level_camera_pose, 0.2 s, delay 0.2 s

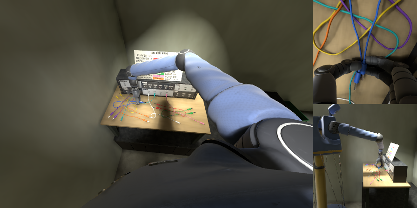R -181 860 673, 3 100 -7, -12 7 99, 6, tips 0 -18 157, 15 9 159, -15 12 159. Head -19 53. Camera 863, 1 80 60, 100 -1 0
R455715418503600493488507599006t500500500i500500500m500500500 E500500

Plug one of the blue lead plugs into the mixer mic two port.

R455709418503600493488508599000t500519489i500483490m500483490 E501500
